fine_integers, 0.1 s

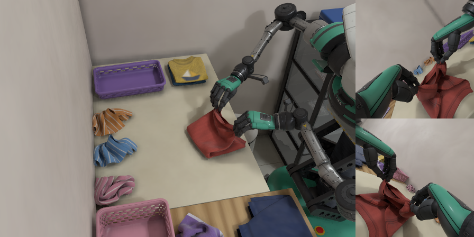R 534 -167 860, 50 37 -78, 62 48 62, 0, tips 17 45 122, 22 56 125, 4 55 125, -12 50 122, -27 52 109. L 503 -36 860, 59 -19 -79, -75 23 -62, 0, tips 14 -46 121, 22 -56 125, 4 -53 123, -12 -51 122, -28 -53 109. Base. Camera 899 788 1772, -14 -71 -69, -98 20 0
53405,-16703,85982,11983,24317,8481,0,1671,4535,12180,2210,5560,12523,435,5469,12478,-1240,5015,12175,-2714,5196,10915,50276,-3603,85980,-15723,21330,-7416,0,1373,-4622,12098,2167,-5603,12531,383,-5317,12344,-1211,-5107,12155,-2805,-5329,10945,0,0,0

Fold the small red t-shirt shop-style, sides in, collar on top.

52755,-16722,85201,11806,23924,9116,0,1789,5872,11554,2046,4389,12037,446,4996,12229,-1241,5057,12177,-2704,5194,10916,49637,-3679,85196,-15419,20961,-7856,0,1774,-5909,11506,2024,-4338,12027,399,-5160,12277,-1211,-5102,12157,-2798,-5326,10946,-13,3,0
